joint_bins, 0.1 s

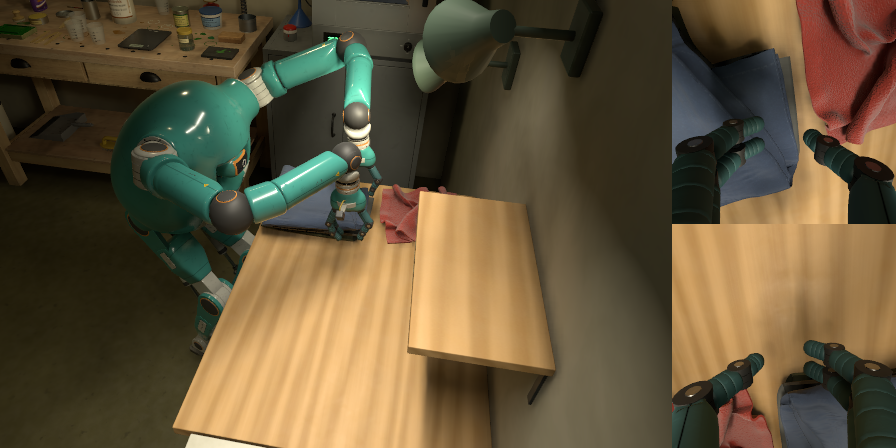R joints 120 51 -72 90 93 -93 -125, 562 -80 899, 9 -1 -100, -98 -20 -9, 38, tips 0 -28 145, 12 27 147, -12 27 147. L joints 140 62 -101 107 -76 72 73, 519 108 900, 14 -1 -99, 99 4 14, 37, tips 0 28 146, 12 -27 147, -12 -27 146. Torso joints 356. Base. Camera 914 -973 1783, -30 68 -66, 91 42 3

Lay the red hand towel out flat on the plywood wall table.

128 128 128 129 128 128 129 77 128 128 128 128 128 128 128 128 128 128 128 128 129 128 128 129 76 128 128 128 128 128 128 128 128 128 128 137 123 139
